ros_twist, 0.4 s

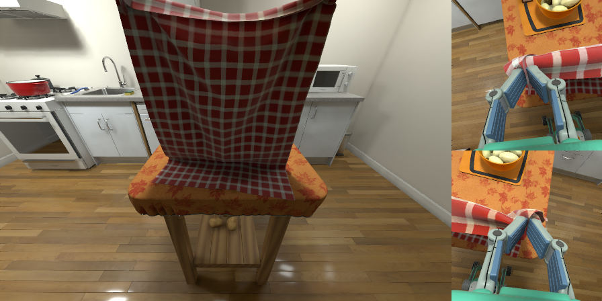R 487 -175 1357, 71 1 -70, 1 -100 0, 3. L 487 175 1356, 71 0 -70, 0 -100 0, 3. Base. Head 0 32. Camera 131 0 1255, 85 0 -52, 0 -100 0

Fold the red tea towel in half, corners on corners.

right_twist: {linear: {x: -0.112, y: -0.001, z: 0.213}, angular: {x: -0.01, y: -0.27, z: -0.01}}
right_gripper: {position: 0.000}
left_twist: {linear: {x: -0.111, y: 0.001, z: 0.213}, angular: {x: -0.01, y: -0.28, z: -0.01}}
left_gripper: {position: 0.000}
cmd_vel: {linear: {x: 0.000, y: 0.000}, angular: {z: 0.000}}
head: {pan: 0.00, tilt: 0.00}
